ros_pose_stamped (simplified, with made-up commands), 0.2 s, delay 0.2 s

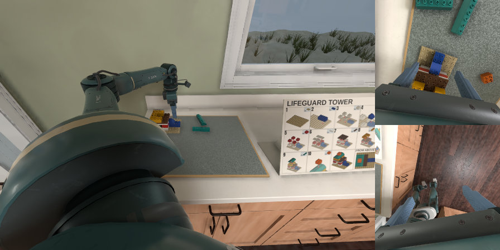R 384 -272 465, 0 0 -100, 0 -100 0, 110. L 363 646 113, 7 -4 -100, -48 -88 0, 83. Base. Head 57 37. Camera 76 73 499, 43 67 -60, 84 -54 0
right_pose: {position: {x: 0.3839, y: -0.2716, z: 0.4655}, orientation: {x: 1.000, y: 0.000, z: 0.000, w: 0.000}}
right_gripper: {position: 0.1100}
left_pose: {position: {x: 0.3626, y: 0.6464, z: 0.1126}, orientation: {x: 0.968, y: -0.247, z: 0.037, w: 0.009}}
left_gripper: {position: 0.0825}
base: {forward: 0.0000, left: 0.0000, turn_left: 0.000}
head: {pan: 0.999, tilt: 0.648}

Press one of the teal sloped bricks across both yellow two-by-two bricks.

right_pose: {position: {x: 0.3841, y: -0.2717, z: 0.4653}, orientation: {x: 1.000, y: 0.000, z: 0.000, w: 0.000}}
left_pose: {position: {x: 0.4770, y: 0.6186, z: 0.0807}, orientation: {x: 0.980, y: -0.178, z: 0.089, w: 0.013}}
left_gripper: {position: 0.1100}
